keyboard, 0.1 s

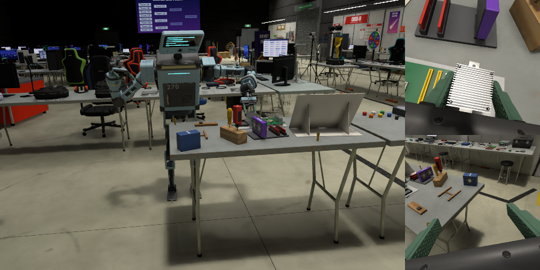R -558 255 2197, 59 36 -72, -72 -18 -68, 110. L 328 510 2090, 6 74 -66, -99 -1 -11, 60. Base. Camera 611, -1 30 95, 100 2 0

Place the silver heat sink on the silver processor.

L> d23 f1 w7 x10
